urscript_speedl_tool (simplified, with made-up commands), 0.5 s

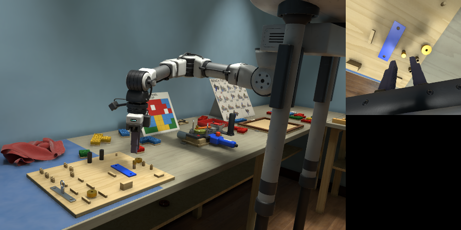R -104 309 911, -1 100 0, 5 0 100, 27. Base. Camera 397, 1 20 98, 100 -7 0

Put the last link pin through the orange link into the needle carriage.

speedl(in_tool([0.000, 0.002, 0.077, 0.01, -0.02, 0.00]), a=5)
rq_move(193)
set_base([0.000, 0.000, 0.000])
